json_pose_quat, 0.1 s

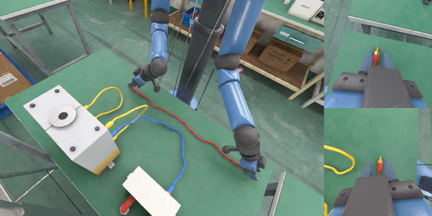R 422 -27 59, 26 -59 -77, -91 -41 0, 34. L 307 666 38, -11 63 -77, 98 17 0, 30. Base. Camera 706 451 663, -41 -36 -84, -74 66 8
{"right": {"position": [0.422, -0.027, 0.059], "rotation": [0.187, 0.788, -0.512, 0.286], "gripper": 0.034}, "left": {"position": [0.307, 0.666, 0.038], "rotation": [0.259, -0.605, -0.721, -0.217], "gripper": 0.030}, "base": [0.000, 0.000, 0.000]}

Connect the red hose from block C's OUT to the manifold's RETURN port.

{"right": {"position": [0.422, -0.027, 0.030], "rotation": [0.185, 0.789, -0.511, 0.287]}, "left": {"position": [0.306, 0.665, 0.024], "rotation": [0.259, -0.604, -0.722, -0.217]}}
